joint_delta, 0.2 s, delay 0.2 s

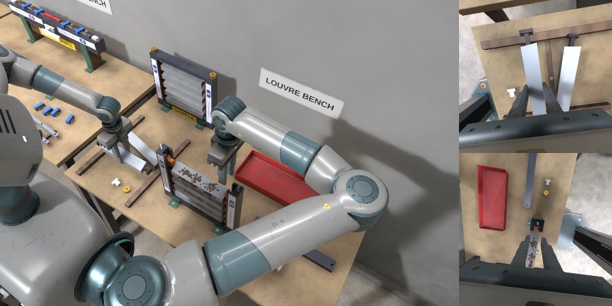R joints 98 39 -92 124 -84 89 -5, 488 -150 1073, 0 0 -100, -100 0 0, 30. L joints 85 56 -118 117 -109 63 -24, 484 321 832, 0 0 -100, 100 0 0, 35. Torso joints 775. Base. Camera 0 -437 1902, 54 31 -79, 53 -84 3

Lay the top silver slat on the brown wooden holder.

R459498455506429460503500 L460489495471470464502490 T496 B500500500
